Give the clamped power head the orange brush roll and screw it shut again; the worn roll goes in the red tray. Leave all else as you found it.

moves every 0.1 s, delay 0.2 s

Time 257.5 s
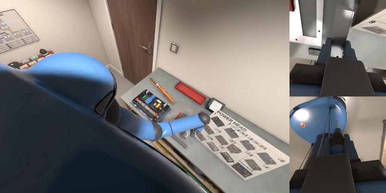C556 R559735214500600500566500425030e508635168 L587711310500600500573500431030e511643289 E544556

L500508500
hold
L500501500500500500500
hold
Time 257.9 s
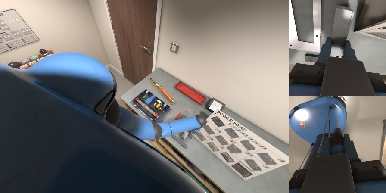C556 R559735214500600500566500425030e508635168 L587716310500600500572500431030e511643290 E544556

hold
L499501500500500500512
hold
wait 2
L500498500
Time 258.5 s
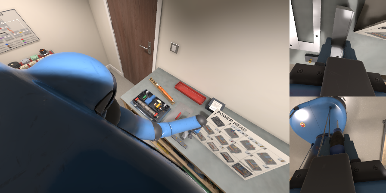C556 R559735214500600500566500425030e508635168 L587716310500600500572500431041e511643289 E544556

L500492500
L500486500
L500482500
L500482500
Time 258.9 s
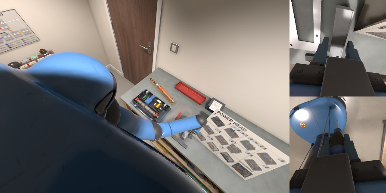C556 R559735214500600500566500425030e508635168 L587714310500600500572500431042e510643289 E544556

L500489500
hold
hold
L496485506500500500476
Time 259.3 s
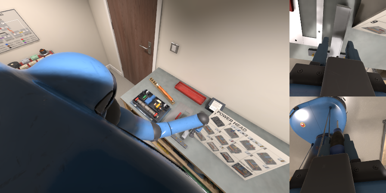C556 R559735214500600500566500425030e508635168 L587708310500600500572500431042e510643289 E544556

L490472514
L481479524
L472492531
L466499535
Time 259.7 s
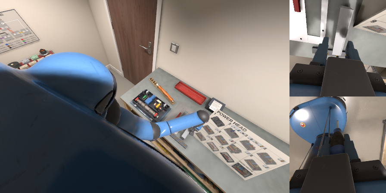C556 R558735214500600500566500425030e507635168 L584701314501600500572500431042e506645291 E544556

L463501536
L461501534
L459501531
L457500528
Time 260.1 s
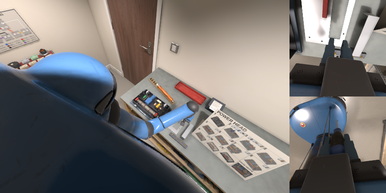C556 R559735214500600500566500425030e508635167 L569700329501600500572499431018e496648293 E544556

L456499526
L454499523
L454501520
L461507515
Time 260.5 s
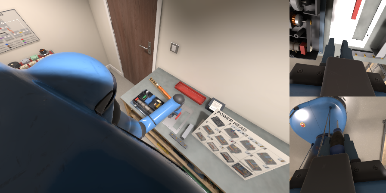C556 R559735214500600500566500425030e508635168 L550700342501600500572499431018e486651292 E544556

L470515511
L483523505
L495527501
L500525500
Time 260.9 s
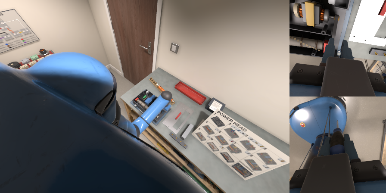C556 R559735214500600500566500425030e508635168 L534705348501600500572499431018e480652289 E544556

L501518500
L500509500
hold
L500500500
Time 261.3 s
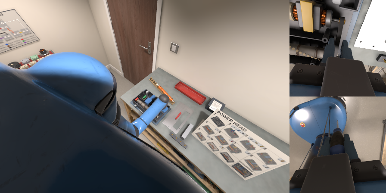C556 R559735214500600500566500425030e507635167 L534714348500600500572500431018e479652289 E544556

L500500500500500500482
hold
hold
hold
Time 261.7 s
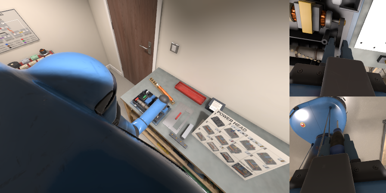C556 R559735214500600500566500425030e508635168 L534715348500600500572500431018e480652289 E544556

hold
hold
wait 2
L503500496
L507500493
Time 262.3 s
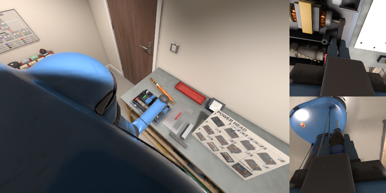C556 R559735214500600500566500425030e508635168 L534715348500600500572500431008e480652289 E544556

L509499492
L508498493
L505493495
L501486498
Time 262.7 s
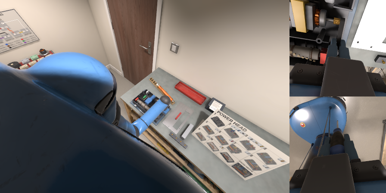C556 R559735214500600500566500425030e508635168 L537714345500600500572500431008e480652289 E544556

L499482500
L500480500
L500475500
L500473500
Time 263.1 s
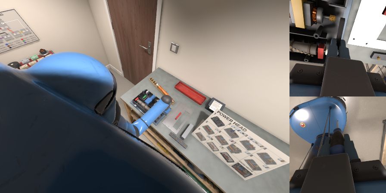C556 R559735214500600500566500425030e508635168 L537708344500600500572500431008e480652288 E544556

L500483500
hold
hold
hold
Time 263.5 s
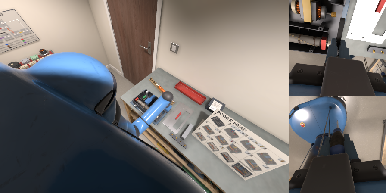C556 R559735214500600500566500425030e508635168 L537699344500600500572500431008e481652289 E544556

L486488514502500497500
L471477527504501494500
L463474528504501494500
L461474526505501495500
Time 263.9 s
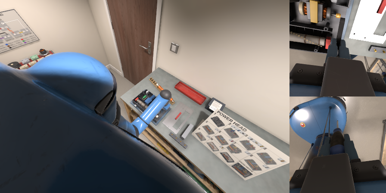C556 R558735214500600500566500425030e507635168 L531695350505600503572498431008e478652288 E544556

L460475524506501495500
L461477523507501497500
L466486525505501499500
L471497530503500500500
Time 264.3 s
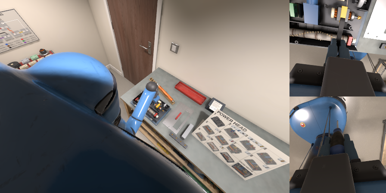C556 R559735214500600500566500425030e508635168 L514684361513599511571499429008e474653287 E544556

L475508536
L477516541500499502500
L477521543
L475521542499499502500
